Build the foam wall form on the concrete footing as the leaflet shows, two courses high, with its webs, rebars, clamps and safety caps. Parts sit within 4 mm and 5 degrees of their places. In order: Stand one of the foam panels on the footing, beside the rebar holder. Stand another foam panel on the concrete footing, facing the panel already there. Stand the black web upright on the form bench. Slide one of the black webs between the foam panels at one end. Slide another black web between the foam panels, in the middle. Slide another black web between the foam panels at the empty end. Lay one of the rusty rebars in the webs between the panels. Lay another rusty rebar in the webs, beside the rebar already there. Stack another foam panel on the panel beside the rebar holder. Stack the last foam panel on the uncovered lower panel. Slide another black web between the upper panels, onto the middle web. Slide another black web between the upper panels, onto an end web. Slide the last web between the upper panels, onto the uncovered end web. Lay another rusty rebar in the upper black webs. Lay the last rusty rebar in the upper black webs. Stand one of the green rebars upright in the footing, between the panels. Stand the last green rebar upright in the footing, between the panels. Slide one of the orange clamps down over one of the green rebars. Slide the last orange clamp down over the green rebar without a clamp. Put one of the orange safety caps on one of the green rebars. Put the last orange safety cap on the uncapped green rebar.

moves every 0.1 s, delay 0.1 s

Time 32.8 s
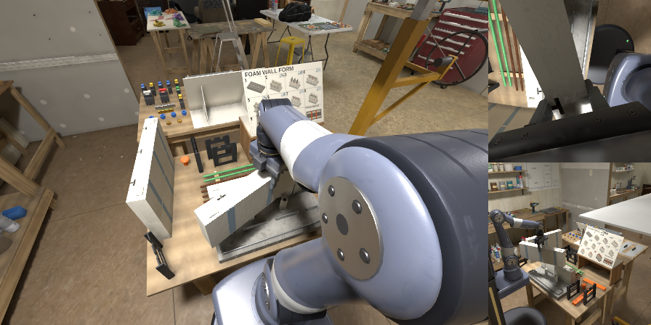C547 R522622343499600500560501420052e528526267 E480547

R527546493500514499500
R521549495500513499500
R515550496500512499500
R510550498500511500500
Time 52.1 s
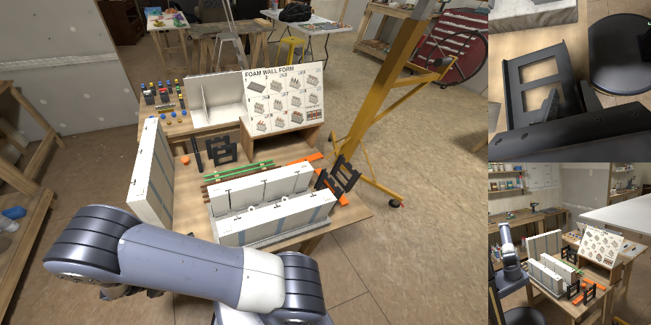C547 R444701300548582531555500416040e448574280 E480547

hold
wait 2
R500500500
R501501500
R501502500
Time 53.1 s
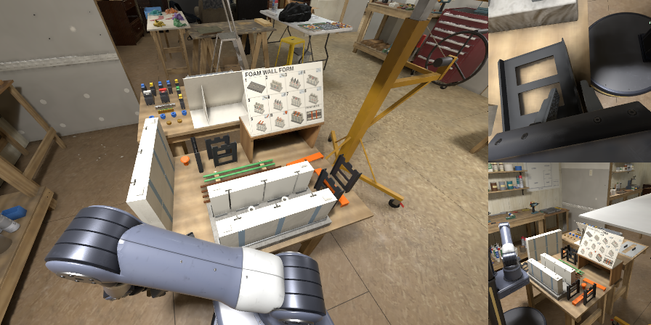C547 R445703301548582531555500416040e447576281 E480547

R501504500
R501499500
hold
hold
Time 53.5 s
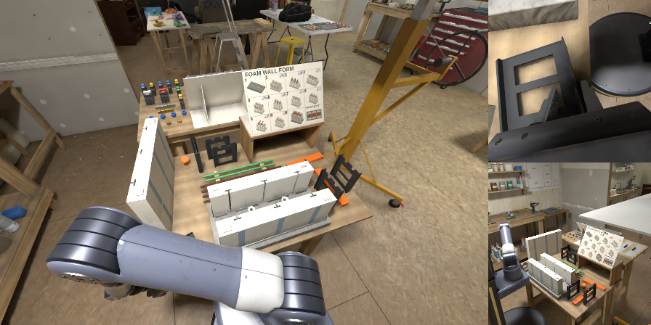C547 R444704301548582531555500416040e447576281 E480547

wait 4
R500499500500500500460
hold
R501499500
hold
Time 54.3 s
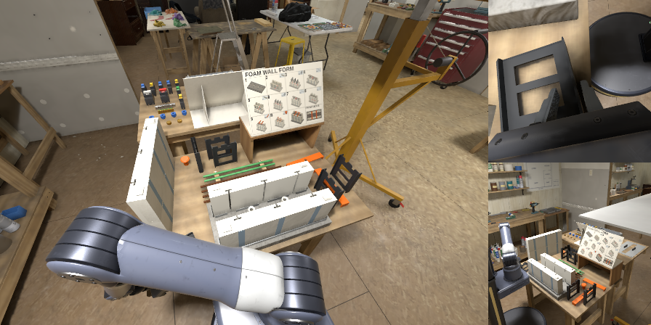C547 R445703301548582531555500416040e447576280 E480547

hold
hold
hold
hold
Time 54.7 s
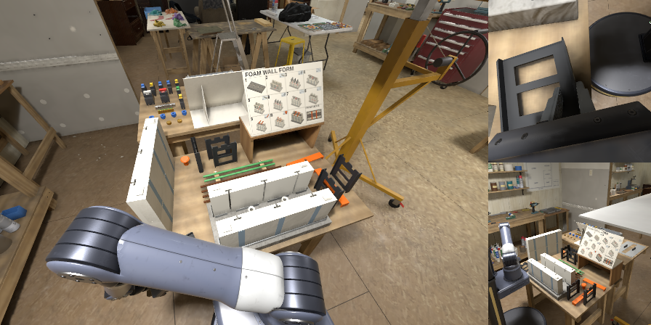C547 R445703301548582531555500416025e447576280 E480547

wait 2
R501494500
R501488500
R500482500498499503500
R499477500496497506500
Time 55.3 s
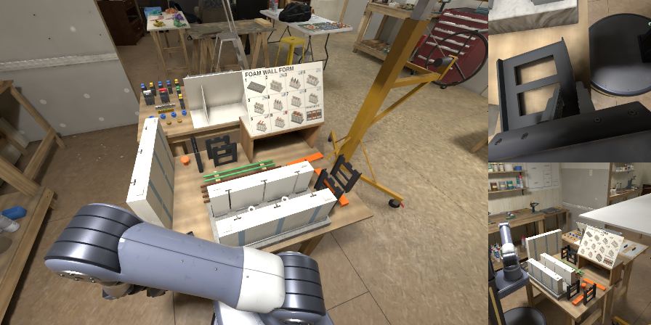C547 R445699301546583531555500417025e449571281 E480547

R499475499494494509500
R500475499492492512500
R501476499490492513500
R501478499489492513500
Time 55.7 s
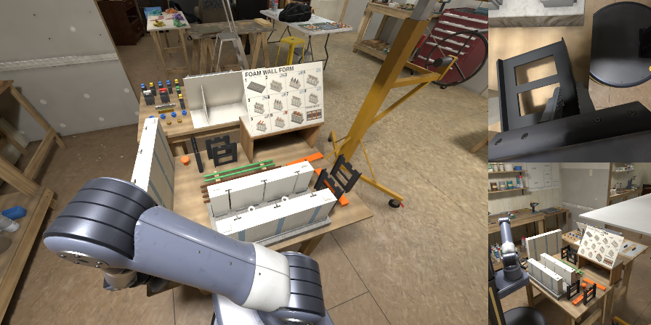C547 R444688300528593524564500423025e461556283 E480547

R502479499489492512500
R504480499489492512500
R506481499488492512500
R508483499488491512500
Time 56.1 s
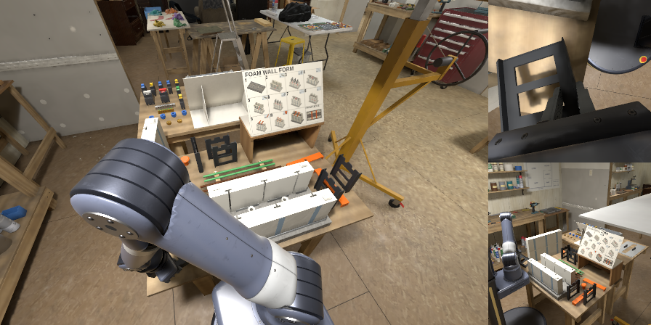C547 R445679300508599509573500432025e475544287 E480547

R511486499487491511500
R513488499487492510500
R514489500487491510500
R515491501486491510500
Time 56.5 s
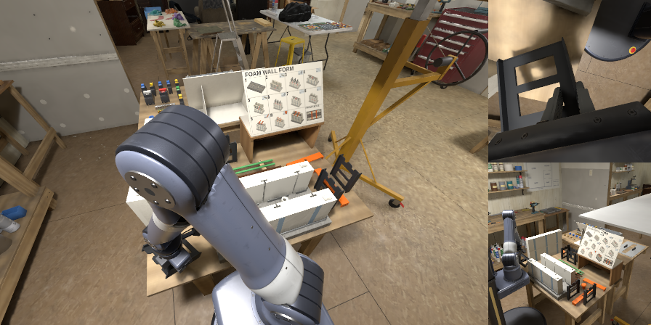C547 R450674299492599489581500442025e486538293 E480547

R513491503486491509500
R509489506486491509500
R500488509486491509500
R492489510485491508500
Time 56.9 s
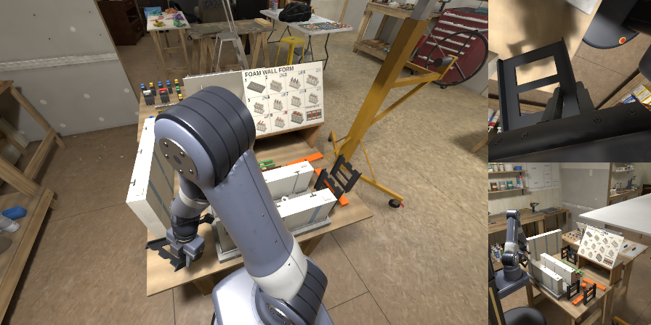C547 R453670302482592466588500453025e491538301 E480547

R487491510485491507500
R485494509485491507500
R486500508484492507500
R487506508484492506500
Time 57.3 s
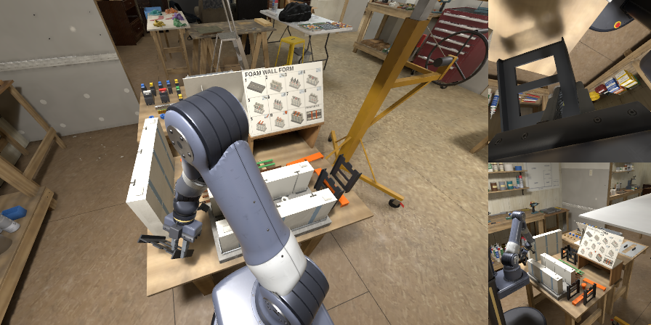C547 R447667306479580443594500465025e487545313 E480547

R490513506484492505500
R493518502485492505500
R497519500487493504500
R500517499489494503500
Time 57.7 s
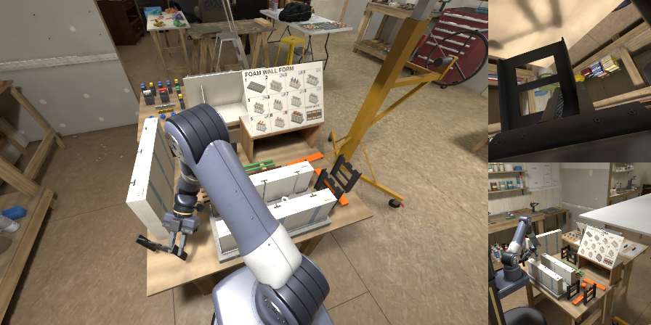C547 R443675307483563424597499477025e479561326 E480547

R501514499493497502500
R501511500497499501500
hold
R501501499
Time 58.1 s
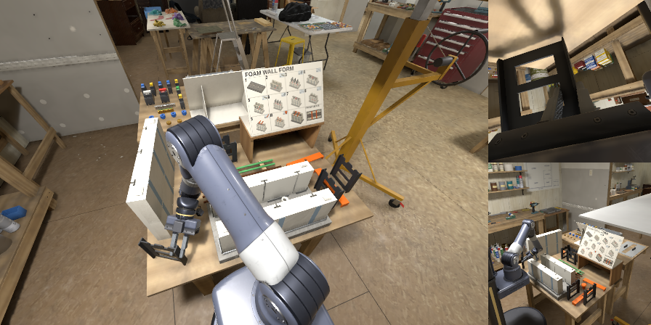C547 R443679307484557419598499480025e476568330 E480547

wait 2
R501499500
R501500500
R501501500
R501503500500500501500
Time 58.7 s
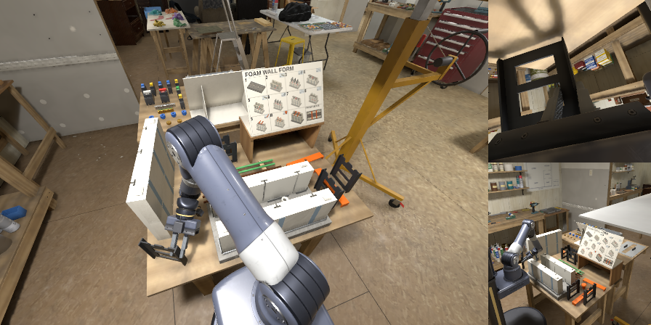C547 R443680307484557420598499480025e475568330 E480547

R501504500
R501505500
R501505500
R501505499
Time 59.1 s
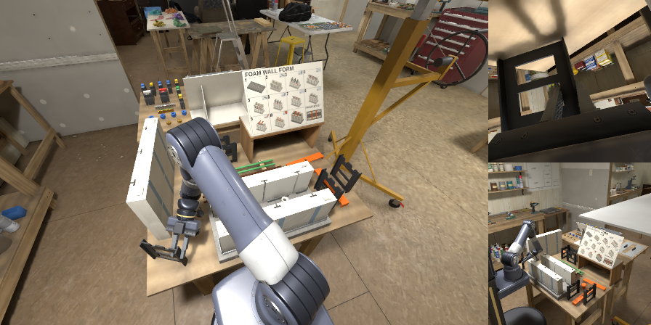C547 R443682307484557419598500480025e475570332 E480547

R501499500
hold
R501499499
hold
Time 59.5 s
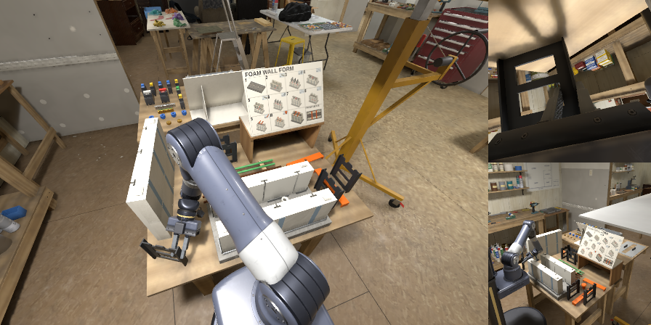C547 R443682307484557420598500480025e475570331 E480547

hold
hold
R501499499500499500515
hold
hold
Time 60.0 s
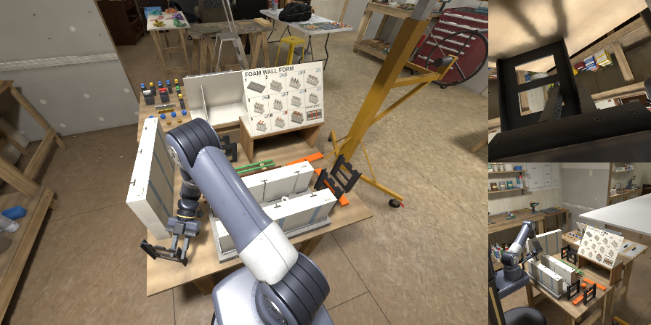C547 R443682307485557419598500481038e475570331 E480547

hold
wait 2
R502496505
R504492511
R505489515
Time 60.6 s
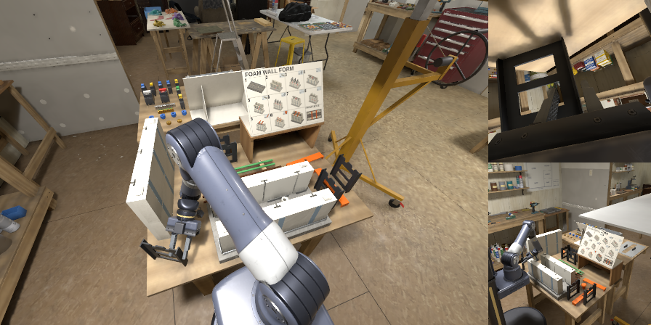C547 R444681309485557419598500481040e476569332 E480547

R504486515501500500500
R505478511502499500500
R506470506503498500492
R513463506504498499500
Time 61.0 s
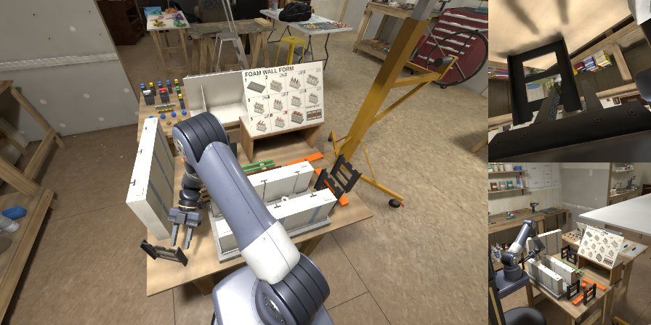C547 R445673314485559420598500482040e481562330 E480547

R521460508506497499500
R530462511506496499500
R538468515507496499500
R544475518507496499500
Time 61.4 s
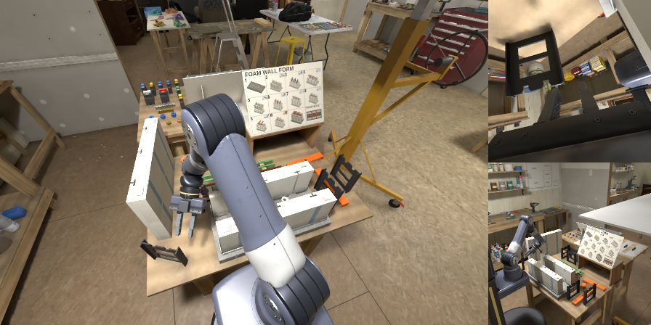C547 R455657319489566425599500486032e493548323 E480547

R547481519507495499500
R549486520508495499500
R550490521509495499500
R551494521509494499500
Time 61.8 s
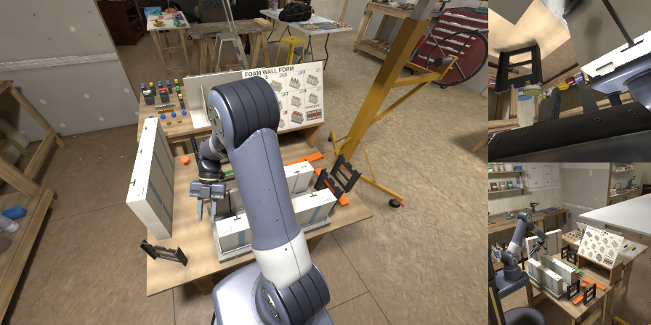C547 R476649328494575434600501493032e506540318 E480547

R551497522509494499500
R551499522509494499500
R550501522509495499500
R550503522510495499500
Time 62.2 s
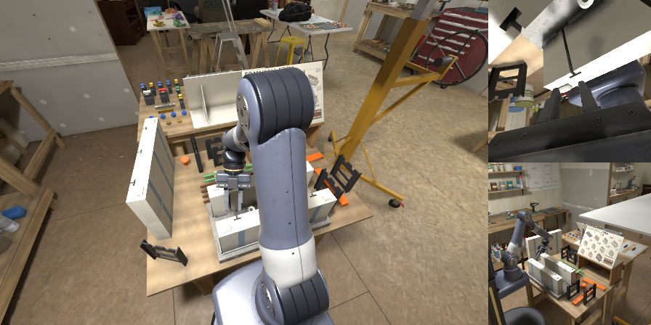C547 R498648338500583444600501501032e516537316 E480547

R550504522510494499500
R550505522510494500500
R550506522510494500500
R550506523509494500500
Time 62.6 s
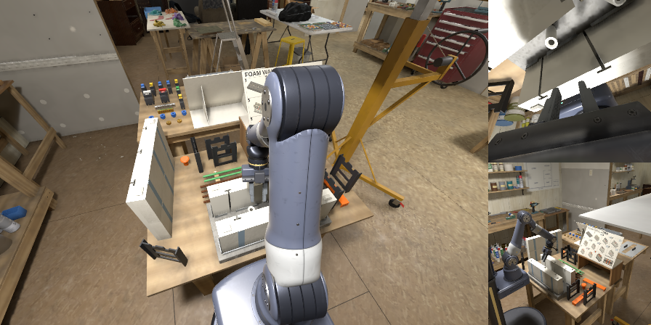C547 R519650348503590457600501508032e525535315 E480547

R550506523509494500500
R551507523510494501500
R550506523510494501500
R550506523509495501500
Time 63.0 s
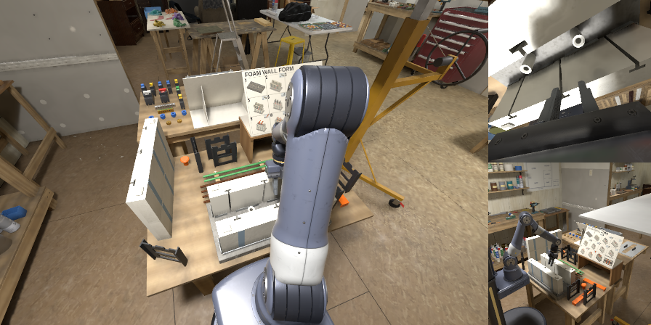C547 R541652358504595470599501517032e533536316 E480547

R550506523509495501500
R549506523509495501500
R549506523509495501500
R549506523508495501500
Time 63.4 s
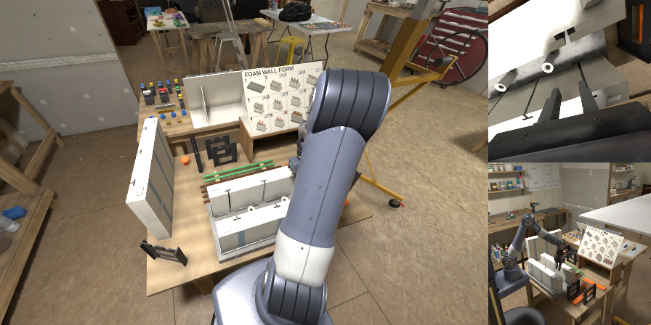C547 R563655368504599483597500524032e543539319 E480547

R548506522508496501500
R549506522508496502500
R547505521507496502500
R541505518505497501500
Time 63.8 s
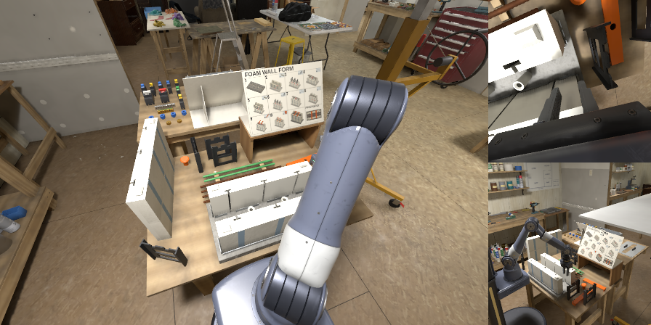C547 R581657377502600493596500529032e551543322 E480547

R533504514504498500500
R522502510503498500500
R513501506502499500500
R506500503
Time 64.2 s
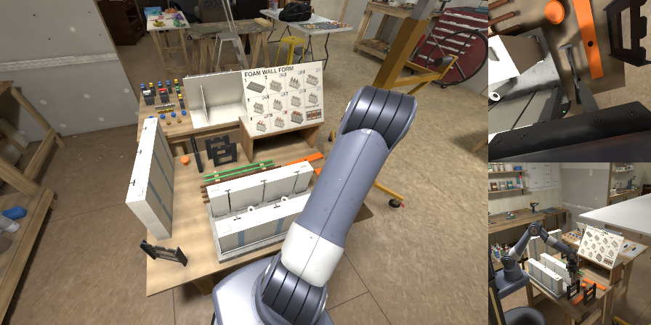C547 R596659384500600500594500533032e560550326 E480547

hold
hold
R499500499
hold
R499501500
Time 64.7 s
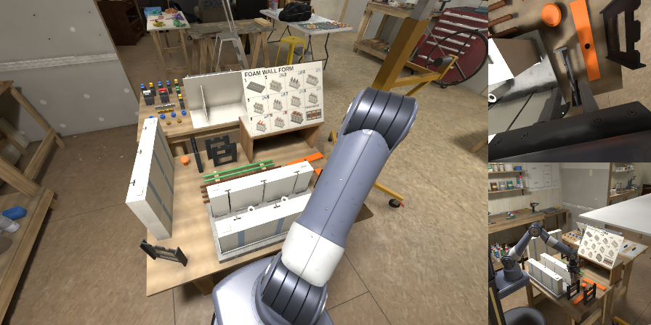C547 R597659384500600500594500533032e561550326 E480547

R500504500
R500508499
R500511499
R500515499500501500500
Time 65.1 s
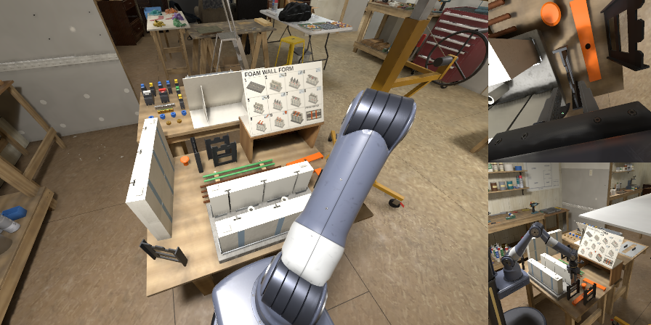C547 R597662384500600500594500533032e561551327 E480547

R499518499
R499519499
R500519499
R500517500
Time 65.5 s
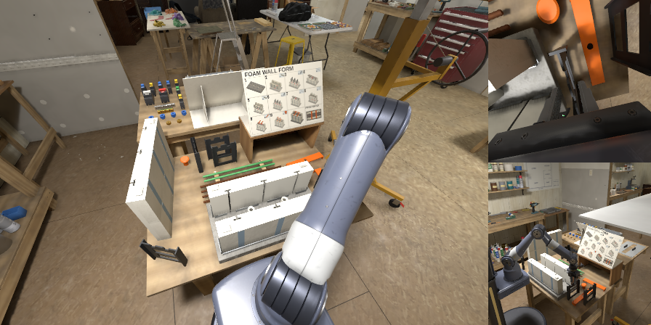C547 R597669384500600500595500532032e563554330 E480547

R500513500
R500507500
R500504499500500500468
hold
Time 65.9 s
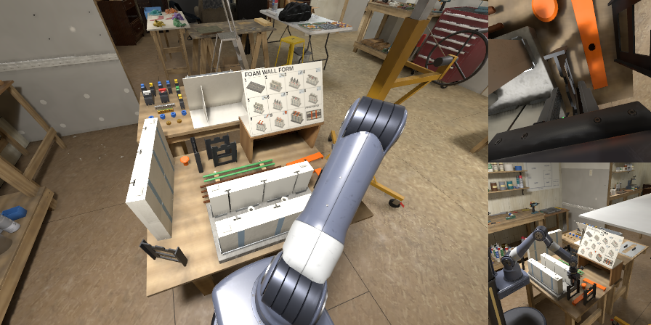C547 R597675384500600500595500532031e565557332 E480547

R499500499
hold
hold
R500500500
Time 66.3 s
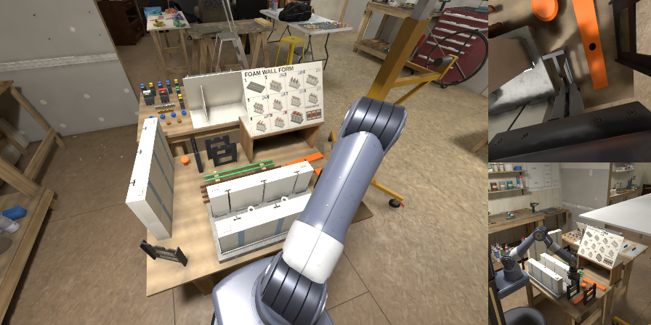C547 R597675384500600500595500532004e565557332 E480547

hold
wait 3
R500493499
R500485499
R499477499
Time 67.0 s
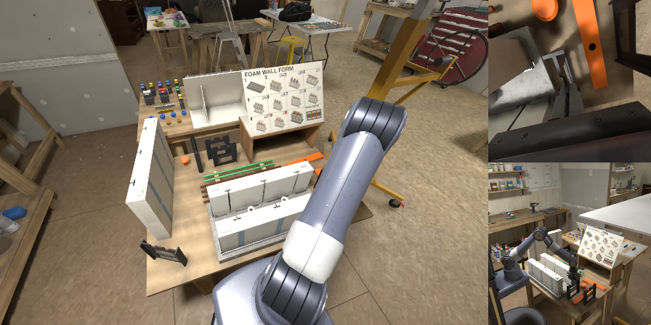C547 R597673384500600500595500532004e564556331 E480547

R499471500
R499461500
R499452499
R497449498
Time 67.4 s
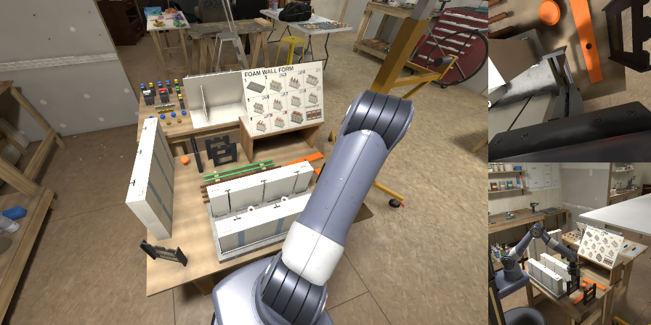C547 R597661384500600500595500532004e561551327 E480547

R494447497
R489449496
R485450495
R479453492500500501500
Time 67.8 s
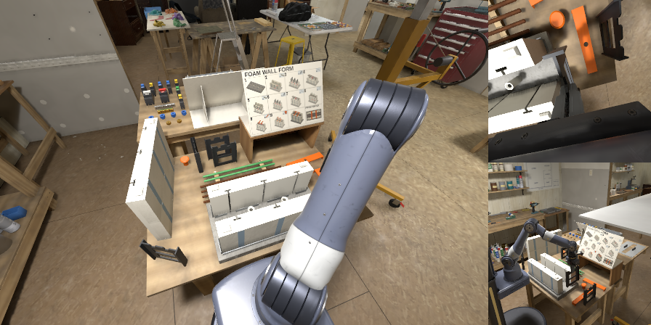C547 R594636383500600500595500532004e553540316 E480547

R474456490
R468462489
R462466487
R458473485
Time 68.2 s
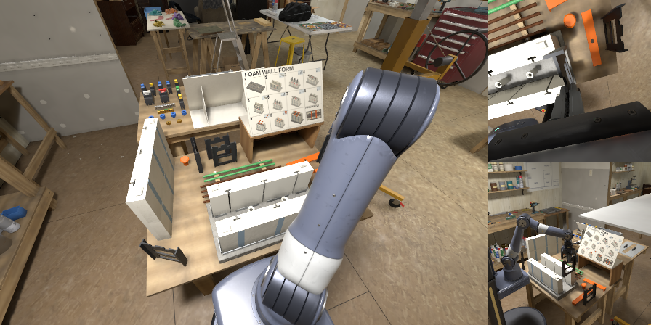C547 R583619379500600500595500532004e546534308 E480547

R455479484
R453485484
R451489483
R451494483
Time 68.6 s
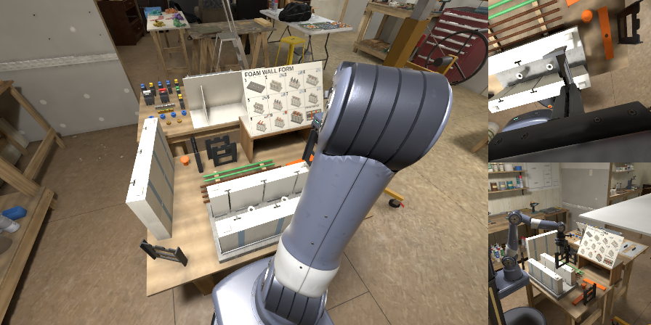C547 R561609372500600500595500532004e533528292 E480547

R451497483
R451500483
R451502484
R450504484
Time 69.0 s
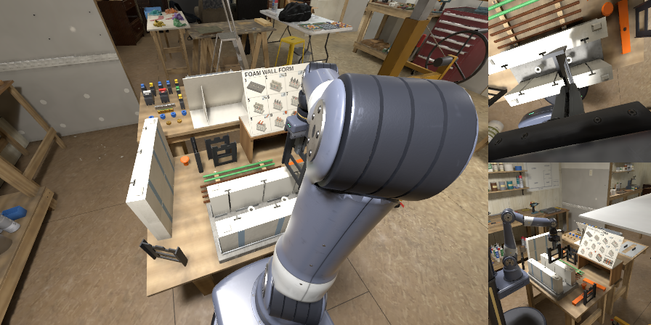C547 R540608364500600500595500532004e528526282 E480547

R450505483
R451506483
R451506484
R451508484
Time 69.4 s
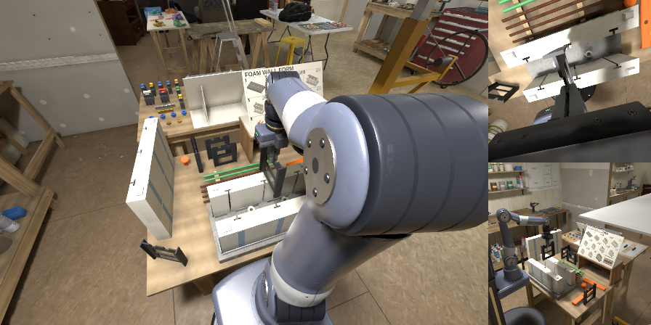C547 R518610356500600500595499532004e527526276 E480547

R452511484
R455515485
R459518487
R470520491
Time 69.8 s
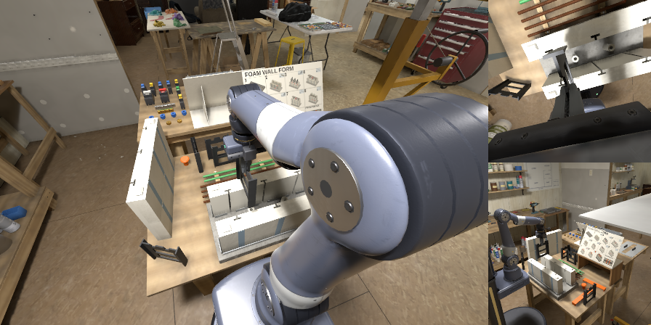C547 R498616349501600500595499532004e527526276 E480547

R481521494
R491518497
R498513500
R500507500
